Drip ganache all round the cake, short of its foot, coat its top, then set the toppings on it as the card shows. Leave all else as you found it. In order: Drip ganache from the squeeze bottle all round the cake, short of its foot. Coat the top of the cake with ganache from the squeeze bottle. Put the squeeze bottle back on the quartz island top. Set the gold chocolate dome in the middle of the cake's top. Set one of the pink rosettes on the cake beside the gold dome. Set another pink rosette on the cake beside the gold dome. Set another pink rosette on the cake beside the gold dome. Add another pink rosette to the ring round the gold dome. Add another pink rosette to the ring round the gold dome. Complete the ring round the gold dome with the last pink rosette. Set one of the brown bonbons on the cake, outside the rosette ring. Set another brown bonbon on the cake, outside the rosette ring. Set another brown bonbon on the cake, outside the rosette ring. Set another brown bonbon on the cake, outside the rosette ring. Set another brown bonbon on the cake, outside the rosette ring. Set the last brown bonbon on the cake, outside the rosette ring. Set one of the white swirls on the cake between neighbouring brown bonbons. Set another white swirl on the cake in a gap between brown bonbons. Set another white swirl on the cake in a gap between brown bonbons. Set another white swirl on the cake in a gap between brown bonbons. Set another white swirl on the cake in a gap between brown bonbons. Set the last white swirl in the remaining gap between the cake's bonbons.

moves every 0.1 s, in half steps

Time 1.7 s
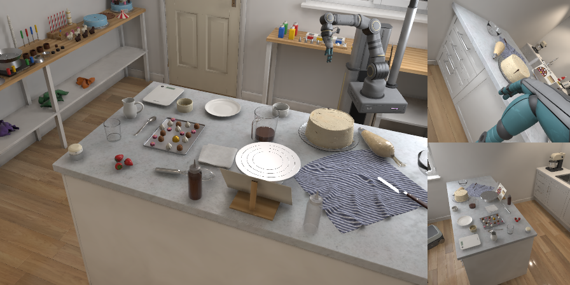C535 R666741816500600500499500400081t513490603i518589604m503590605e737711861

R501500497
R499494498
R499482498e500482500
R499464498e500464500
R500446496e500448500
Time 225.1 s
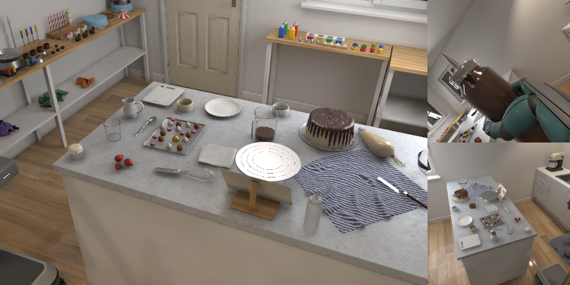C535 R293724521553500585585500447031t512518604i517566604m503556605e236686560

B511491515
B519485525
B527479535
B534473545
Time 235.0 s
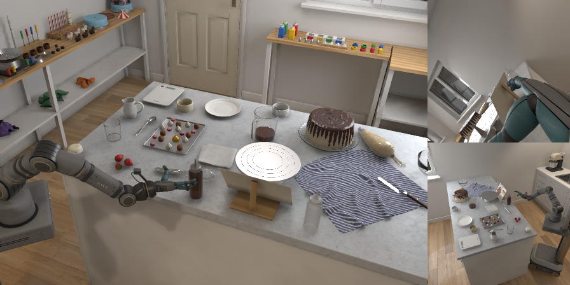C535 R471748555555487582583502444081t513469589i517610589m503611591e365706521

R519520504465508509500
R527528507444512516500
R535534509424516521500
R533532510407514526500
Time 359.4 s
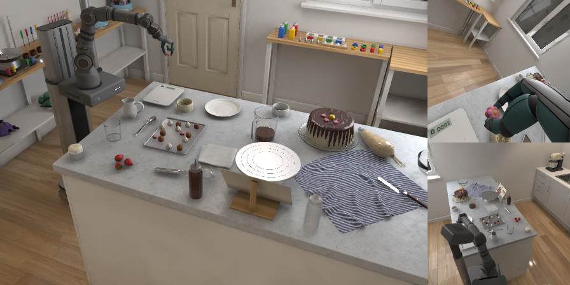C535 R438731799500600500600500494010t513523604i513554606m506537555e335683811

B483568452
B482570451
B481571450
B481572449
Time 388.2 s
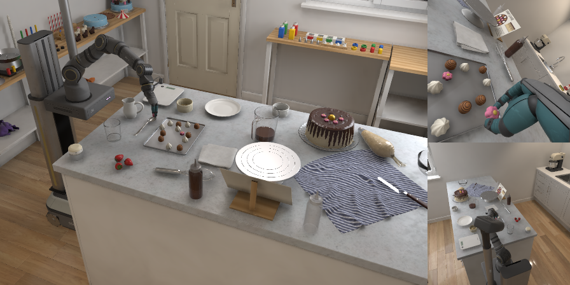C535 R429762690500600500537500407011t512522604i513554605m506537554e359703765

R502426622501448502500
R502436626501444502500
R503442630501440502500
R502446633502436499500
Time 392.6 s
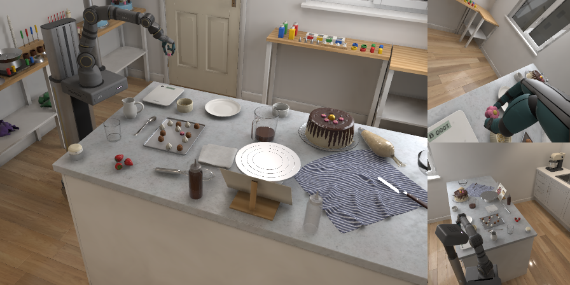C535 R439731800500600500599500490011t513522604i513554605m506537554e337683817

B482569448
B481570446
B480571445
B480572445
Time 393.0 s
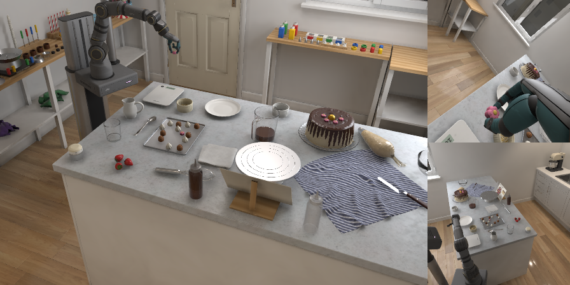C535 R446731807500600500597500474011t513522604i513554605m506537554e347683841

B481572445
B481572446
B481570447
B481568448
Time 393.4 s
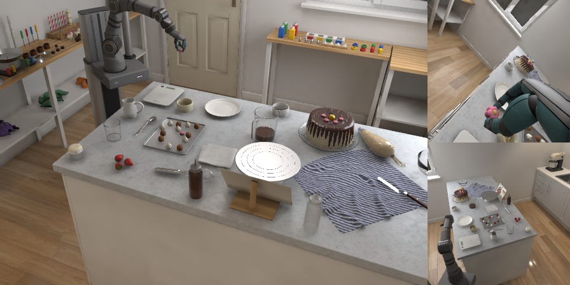C535 R454731814500600500591500459011t513522604i513554605m506537554e362683863

B482566449
B482563452
B483559455
B484555458
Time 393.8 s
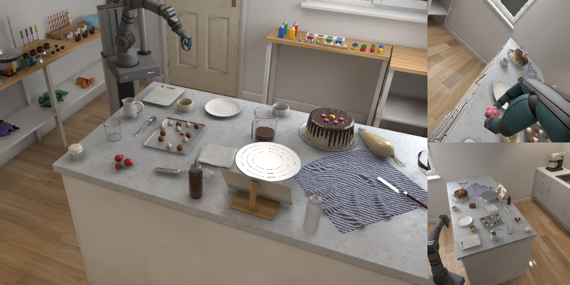C535 R462731819500600500584500447011t513522604i513554605m506537554e378683880

B486551461
B487546464
B488541468
B489535473
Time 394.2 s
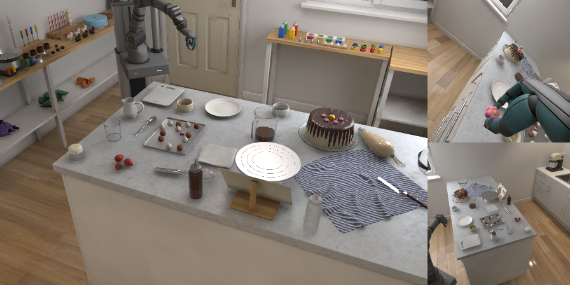C535 R468731821500600500578500438011t513522604i513554605m506537554e391683891

B491529478
B493523482
B495517487
B497511492
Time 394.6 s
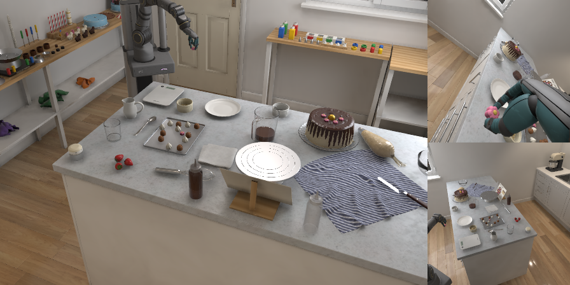C535 R472731822500600500575500433011t513522604i513554605m506537554e398683897

hold
hold
hold
hold
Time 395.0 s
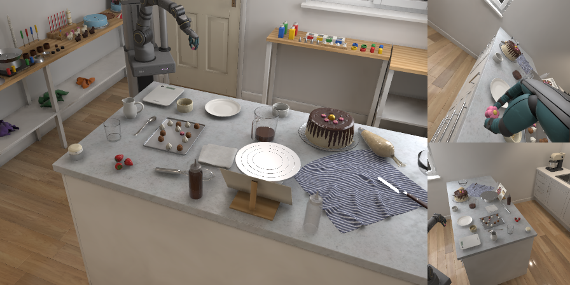C535 R472731822500600500574500433011t513522604i513554605m506537554e399683897

hold
hold
hold
B500501500
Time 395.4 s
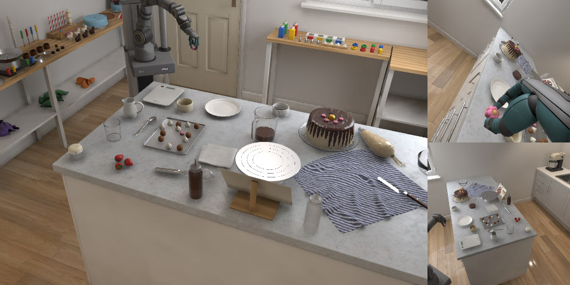C535 R472731822500600500574500433011t513522604i513554605m506537554e399683897

B501504499
B503508497
B504513495
B506517493
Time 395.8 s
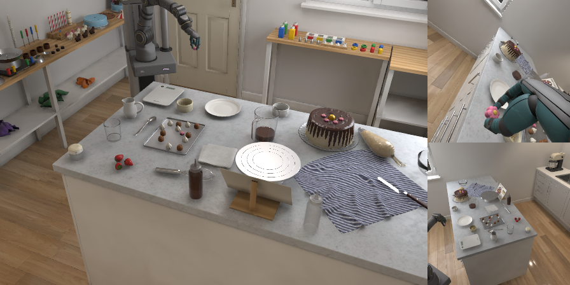C535 R474731821500600500574500432011t513522604i513554605m506537554e402683897

B507522492
B509526490
B510530488
B511534487
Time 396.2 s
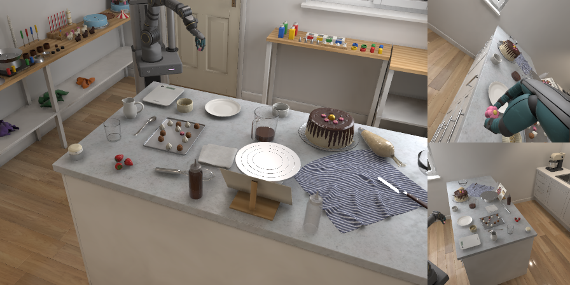C535 R482731818500600500572500430011t513522604i513554605m506537554e413683896

B512538486
B514542484
B515545483
B517548482
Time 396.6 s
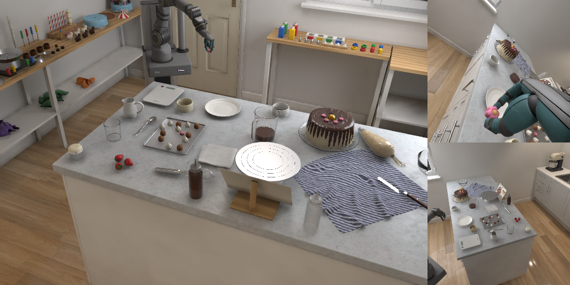C535 R496731813500600500568500427011t513522604i513554605m506537554e430683893

B518552480
B519555479
B519558478
B520560477
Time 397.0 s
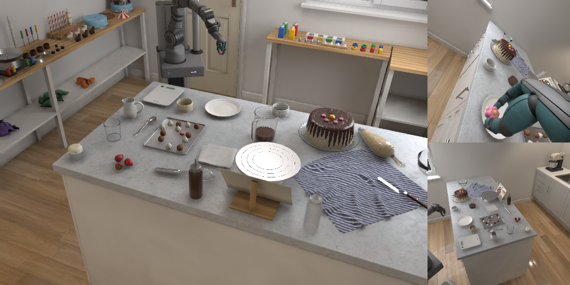C535 R513731805500600500564500423011t513522604i513554605m506537554e452683889

B521563476
B523565476
B523567475
B524568474
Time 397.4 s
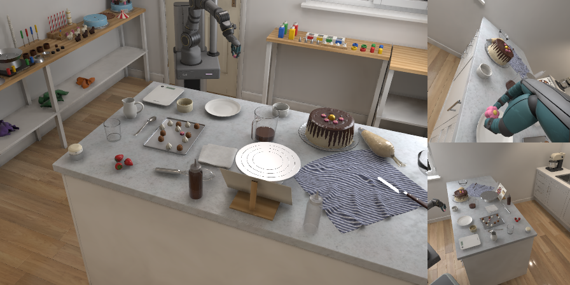C535 R533731793500600500558500419011t513522604i513554605m506537554e478683882

B524570473
B525571473
B525572472
B525572472
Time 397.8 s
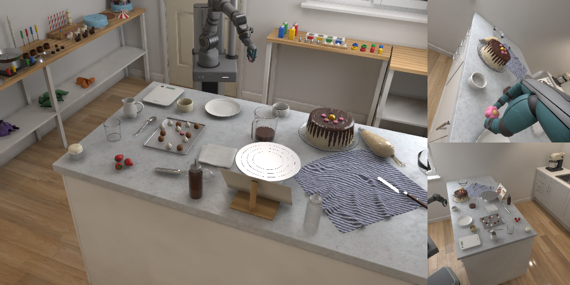C535 R554731780500600500551500414011t513522604i513554605m506537554e507683872

B525573472
B525573473
B525573473
B525572472
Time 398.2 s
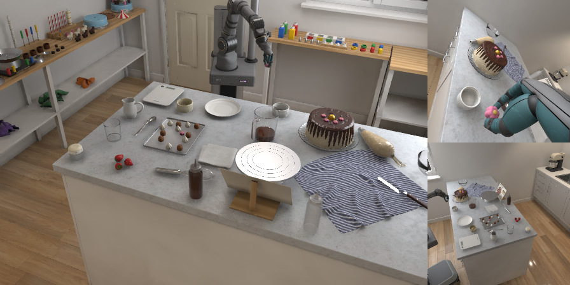C535 R575731764500600500544500410011t513522604i513554605m506537554e535683860

B525571472
B525570473
B524569474
B523568474
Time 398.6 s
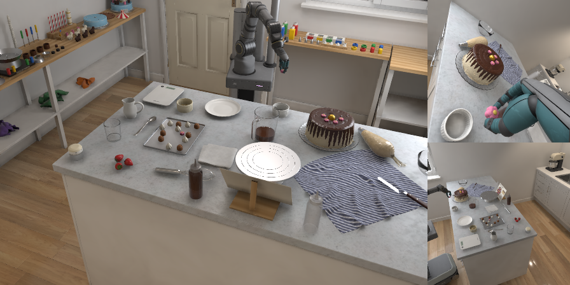C535 R593731746500600500537500407011t513522604i513554605m506537554e561683845

B522566475
B522564476
B521562477
B520559477
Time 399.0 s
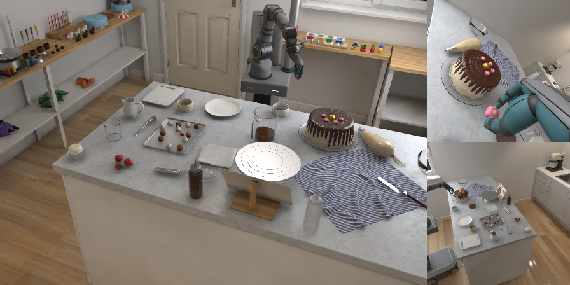C535 R609731729500600500530500405011t513522604i513554605m506537554e584683831

B519556478
B519554480
B517551481
B516547482
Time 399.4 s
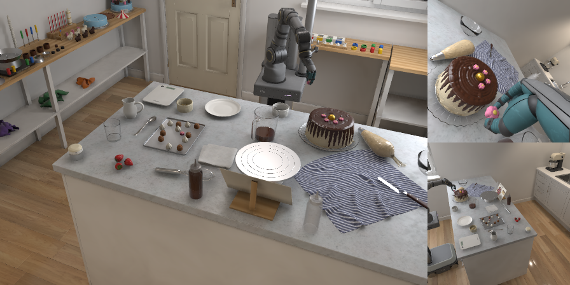C535 R621731714500600500524500403011t513522604i513554605m506537554e602683817

B515543483
B514540485
B512536486
B510532488
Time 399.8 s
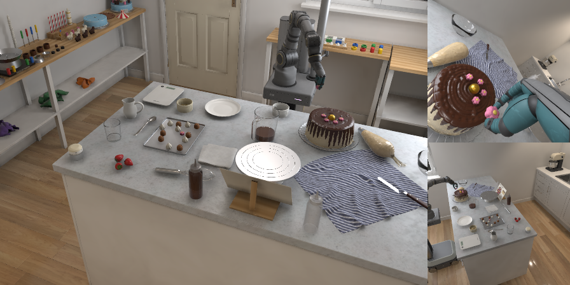C535 R629731702500600500520500402011t513522604i513554605m506537554e615683806

B509528489
B508524491
B506520493
B505515494
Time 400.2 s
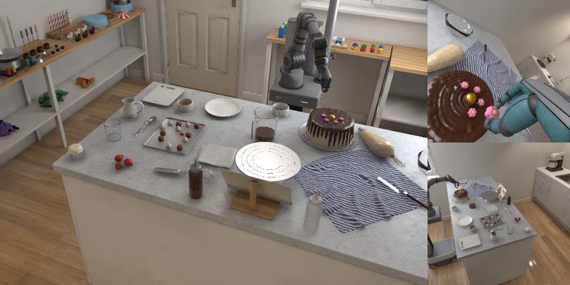C535 R634731695500600500517500401011t513522604i513554605m506537554e623683799

B504511496
B502506498
hold
hold
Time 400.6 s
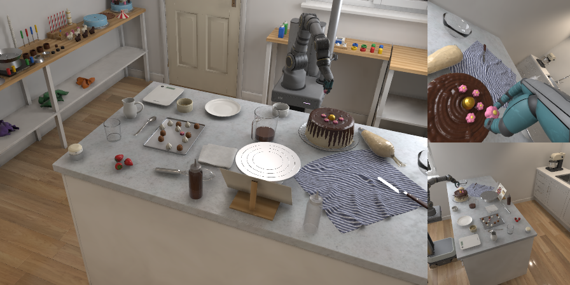C535 R635731693500600500516500401011t513522604i513554605m506537554e625683797

hold
hold
R517508495500492500500
R537518490500482500500
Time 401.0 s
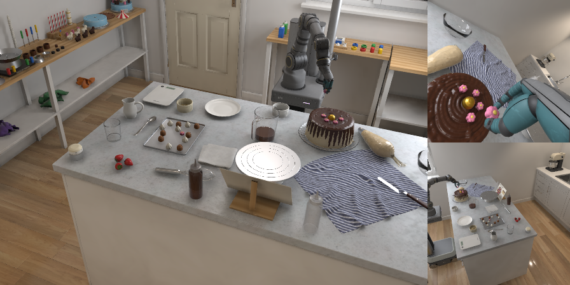C535 R636731693500600500517500401011t513522604i513554605m506537554e625683797

R563536483500466500500
R579552480500452500500
R581572479500442500500
R573590483500440500500
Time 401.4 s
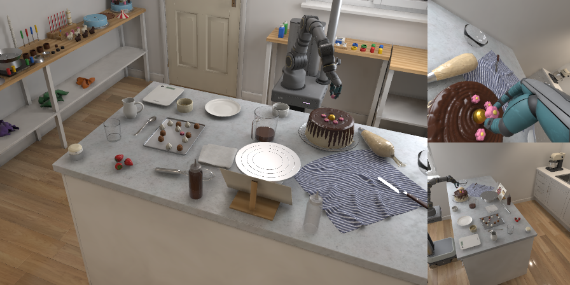C535 R647738690500600500538500407011t513522604i513554605m506537554e627685791

R552606488500454500500
R530608493499470498500
R514594496
R504572498
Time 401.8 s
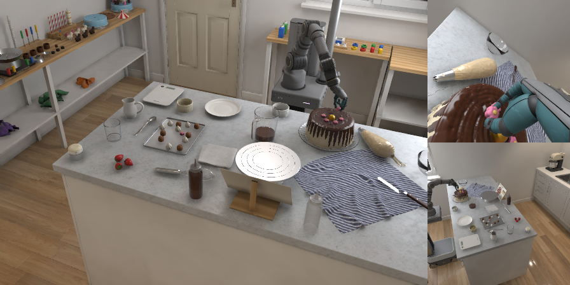C535 R654755689500600500556500417011t513522604i513554605m506537554e628688784

R500544500
R498524501
hold
hold
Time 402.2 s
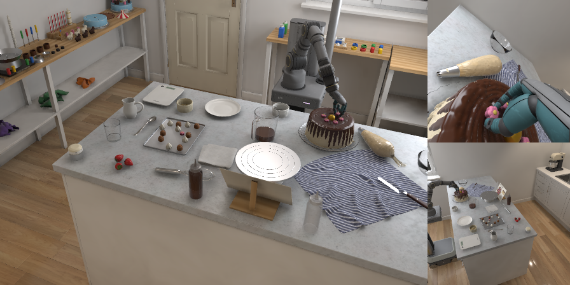C535 R654760689500600500557500418011t513522604i513554605m506537554e628689783

hold
hold
Rt500503499i500496499
R498500501t500501500i500499500
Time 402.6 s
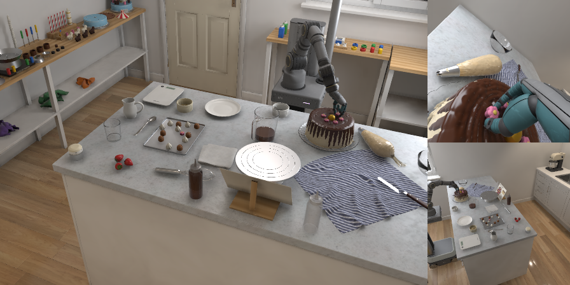C535 R654760689500600500557500418011t513522604i513554605m506537554e628689783

Rt500499500i500501500
R498498501t500499500i500502500
R497486499t500498500i500503500
R496470500t500497500i500503500
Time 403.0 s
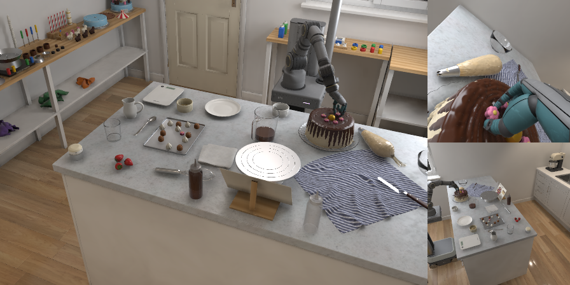C535 R654760689500600500557500418014t512520605i513556605m506537554e628689783

R489446500i500503500m500500501
R477428502500502500500t500499500m500499504
R447420504500510500500i500502500m500500505
R414424503500518500500m500500505
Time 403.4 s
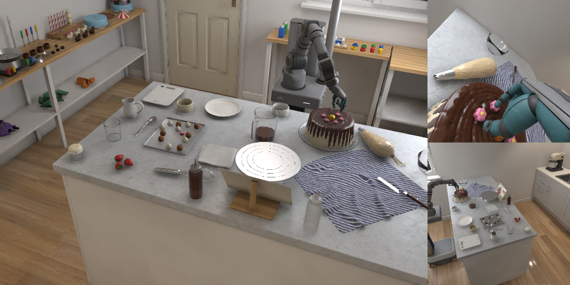C535 R651751689500600500556500417017t512519605i513559605m506537557e627688785

R385436507500530500500m499500504
R370446508500538500500m499500503
R364456508500544500500
R361462507500548500500
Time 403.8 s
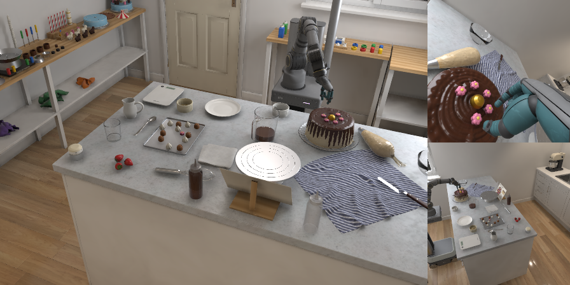C535 R633742690500600500540500408017t512519605i513560605m505537561e623685790

R359468508500552500500m500500501
R356470507500556500500
R356474507500558500500
R356476507500558500500
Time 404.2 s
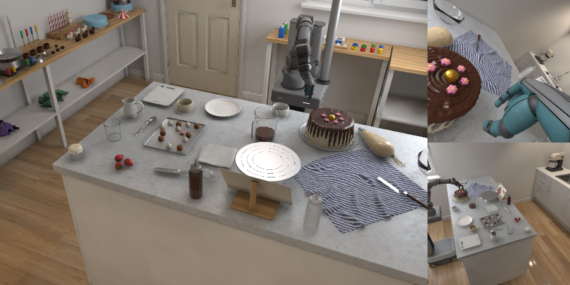C535 R611737691500600500512500401017t512519605i513560605m505537562e621684793

R357478509501558502500
R357480509501556502500
R356482507501554502500e493510475
R358484506500550500500e490514467
